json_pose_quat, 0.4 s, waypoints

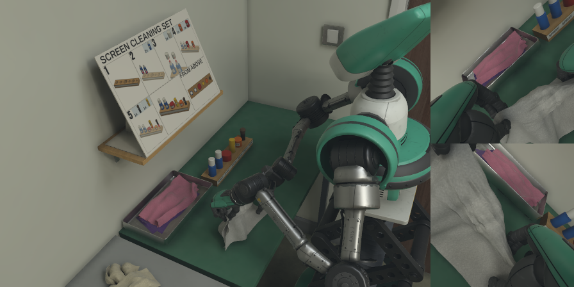R 356 132 16, 0 0 -100, 99 13 0, 30, tips 15 24 125, 24 69 126, 6 70 125, -10 40 66, -22 39 60. L 365 282 108, 0 -1 -100, -99 15 0, 0, tips 17 -45 122, 23 -57 125, 6 -54 124, -10 -43 56, -22 -42 51. Base. Camera -90 1070 1029, 43 -70 -57, -87 -49 -5
{"right": {"position": [0.356, 0.132, 0.016], "rotation": [0.001, -0.661, -0.750, 0.002], "gripper": 0.030, "thumb": [0.015, 0.024, 0.125], "index": [0.024, 0.069, 0.126], "middle": [0.006, 0.070, 0.125], "ring": [-0.010, 0.040, 0.066], "little": [-0.022, 0.039, 0.060]}, "left": {"position": [0.365, 0.282, 0.108], "rotation": [0.003, 0.651, -0.759, 0.001], "gripper": 0.000, "thumb": [0.017, -0.045, 0.122], "index": [0.023, -0.057, 0.125], "middle": [0.006, -0.054, 0.124], "ring": [-0.010, -0.043, 0.056], "little": [-0.022, -0.042, 0.051]}, "base": [0.000, 0.000, 0.000]}

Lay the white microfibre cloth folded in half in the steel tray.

{"right": {"position": [0.357, 0.134, 0.012], "thumb": [0.015, 0.024, 0.124], "index": [0.024, 0.070, 0.126], "middle": [0.006, 0.069, 0.125], "ring": [-0.010, 0.040, 0.067], "little": [-0.021, 0.039, 0.059]}, "left": {"thumb": [0.017, -0.058, 0.116], "index": [0.022, -0.047, 0.122], "middle": [0.006, -0.048, 0.121], "ring": [-0.011, -0.043, 0.056]}}
